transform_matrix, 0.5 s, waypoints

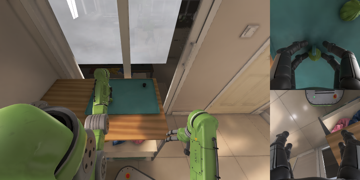R 369 -119 59, 0 0 -100, 0 100 0, 126, tips 18 -74 147, 18 74 147, -18 74 147, -18 -74 147. L 475 449 24, -2 3 -100, 90 44 0, 35, tips 18 26 146, 18 -25 146, -18 -25 146, -18 25 147. Base. Head 25 46. Camera 106 35 663, 63 29 -72, 42 -91 0
right matrix: -1.000 0.000 -0.001 0.369 0.000 1.000 0.000 -0.119 0.001 0.000 -1.000 0.059; gripper: 0.126; thumb: 0.018 -0.074 0.147; index: 0.018 0.074 0.147; middle: -0.018 0.074 0.147; ring: -0.018 -0.074 0.147
left matrix: -0.438 0.899 -0.016 0.475 0.898 0.438 0.032 0.449 0.036 0.000 -0.999 0.024; gripper: 0.035; thumb: 0.018 0.026 0.146; index: 0.018 -0.025 0.146; middle: -0.018 -0.025 0.146; ring: -0.018 0.025 0.147
base: 0.000 0.000 0.000
head: 0.436 0.799

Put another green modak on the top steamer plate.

left matrix: -0.438 0.899 -0.017 0.475 0.898 0.438 0.032 0.449 0.036 -0.001 -0.999 0.024; gripper: 0.022; thumb: 0.018 0.020 0.147; index: 0.018 -0.018 0.146; middle: -0.018 -0.022 0.146; ring: -0.018 0.021 0.146
head: 0.434 0.799
